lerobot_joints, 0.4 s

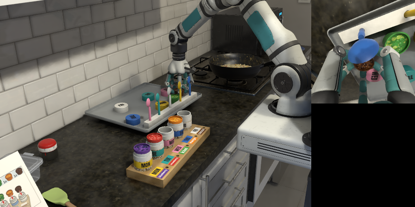R joints 21 36 91 0 53 -36, 609 -209 56, 0 0 -100, 96 26 0, 45, tips 0 -30 146, 31 -9 146, 19 26 146, -18 24 146, -28 -9 147. Torso joints 701. Base. Camera -153 1090 616, 53 -76 -38, -83 -56 -4
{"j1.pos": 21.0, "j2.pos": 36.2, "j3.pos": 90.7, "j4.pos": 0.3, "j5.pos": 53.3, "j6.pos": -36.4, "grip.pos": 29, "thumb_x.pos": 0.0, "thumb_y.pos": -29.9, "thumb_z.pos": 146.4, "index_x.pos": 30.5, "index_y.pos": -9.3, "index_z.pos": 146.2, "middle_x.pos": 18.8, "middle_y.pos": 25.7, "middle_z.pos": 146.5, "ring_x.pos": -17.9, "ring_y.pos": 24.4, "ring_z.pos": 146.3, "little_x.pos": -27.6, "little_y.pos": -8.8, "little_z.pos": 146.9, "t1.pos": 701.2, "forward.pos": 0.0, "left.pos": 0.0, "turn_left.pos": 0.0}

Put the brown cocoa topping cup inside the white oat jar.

{"j1.pos": 19.4, "j2.pos": 30.2, "j3.pos": 90.9, "j4.pos": 0.3, "j5.pos": 59.1, "j6.pos": -34.7, "grip.pos": 19, "thumb_x.pos": 0.0, "thumb_y.pos": -18.7, "thumb_z.pos": 141.6, "index_x.pos": 16.4, "index_y.pos": -5.0, "index_z.pos": 140.3, "middle_x.pos": 9.2, "middle_y.pos": 11.9, "middle_z.pos": 140.0, "ring_x.pos": -8.8, "ring_y.pos": 11.6, "ring_z.pos": 140.0, "little_x.pos": -11.4, "little_y.pos": -3.4, "little_z.pos": 139.4, "t1.pos": 701.3, "forward.pos": 0.0, "left.pos": 0.0, "turn_left.pos": 0.0}
